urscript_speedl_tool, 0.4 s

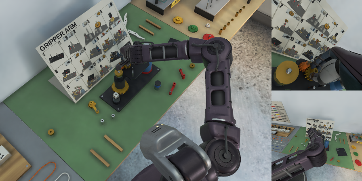R -41 867 680, 1 100 8, -40 -7 91, 7, tips 13 29 104, 20 48 105, 5 49 105, -8 35 51, -18 34 46. Base. Camera 1022, 0 85 53, 100 0 0

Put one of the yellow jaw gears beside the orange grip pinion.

speedl(in_tool([0.001, 0.000, 0.007, 0.00, 0.01, 0.00]), a=5)
rq_move(255)
set_thumb([0.000, 0.000, 0.000])
set_index([0.000, 0.000, 0.000])
set_middle([0.000, 0.000, 0.000])
set_ring([0.000, 0.000, 0.000])
set_little([0.000, 0.000, 0.000])
set_base([0.000, 0.000, 0.000])
